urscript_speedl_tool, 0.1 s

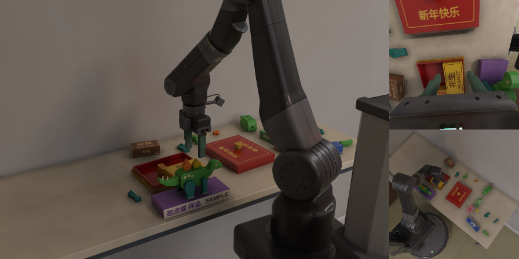R -10 516 1089, -1 100 0, 53 1 -85, 65. Base. Camera 1457, -1 38 92, 100 2 0

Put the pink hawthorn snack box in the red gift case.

speedl(in_tool([0.233, 0.019, -0.013, 0.00, 0.01, 0.07]), a=5)
rq_move(80)
set_base([0.000, 0.000, 0.00])
